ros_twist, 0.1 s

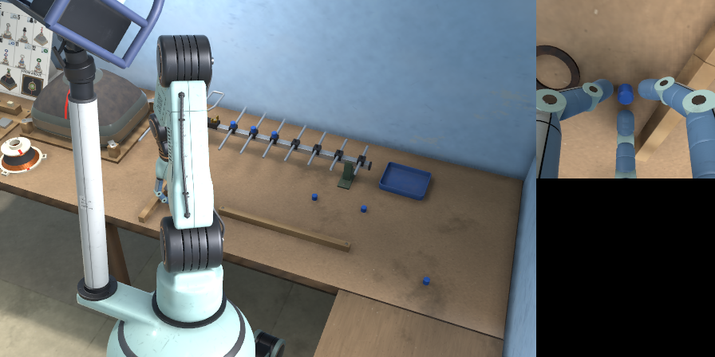R 262 222 742, 0 1 -100, 11 99 1, 28, tips 0 -22 147, 19 11 147, -19 11 146. Base. Camera -751 -471 1915, 68 28 -68, 38 -92 0

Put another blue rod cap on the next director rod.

twist: {linear: {x: 0.000, y: 0.000, z: 0.000}, angular: {x: 0.00, y: 0.00, z: 0.00}}
gripper: {position: 0.029}
thumb: {thumb_x: 0.000, thumb_y: 0.000, thumb_z: 0.000}
index: {index_x: 0.000, index_y: 0.000, index_z: 0.000}
middle: {middle_x: 0.000, middle_y: 0.000, middle_z: 0.000}
cmd_vel: {linear: {x: 0.000, y: 0.000}, angular: {z: 0.00}}
